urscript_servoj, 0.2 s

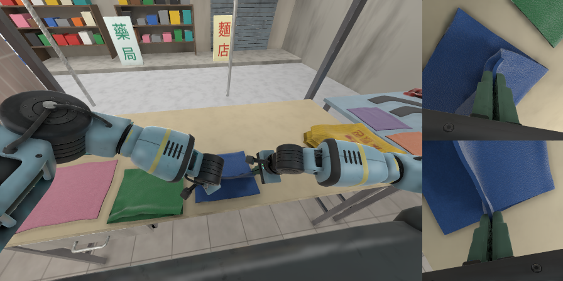R joints 85 60 -91 124 47 -64 -15, 449 -240 887, 42 12 -90, 91 -6 41, 3. L joints 114 0 -122 101 -113 67 -137, 440 -24 885, 39 6 -92, 84 38 38, 3. Torso joints 474. Base. Head -8 45. Camera 147 -12 1397, 70 -10 -71, -14 -99 0
servoj([1.4876, 1.0531, -1.5955, 2.1654, 0.8278, -1.1141, -0.2702]) # right
rq_move(249) # right
servoj([1.9952, -0.0034, -2.1207, 1.7657, -1.9697, 1.1751, -2.3833]) # left
rq_move(247) # left
set_torso([0.474])
set_base([0.000, 0.000, 0.0000])
set_head([-0.1396, 0.7845])

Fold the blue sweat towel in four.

servoj([1.4693, 1.0569, -1.6015, 2.1711, 0.8056, -1.1071, -0.2602]) # right
rq_move(254) # right
servoj([1.9827, -0.0058, -2.1296, 1.7726, -1.9842, 1.1711, -2.3692]) # left
rq_move(243) # left
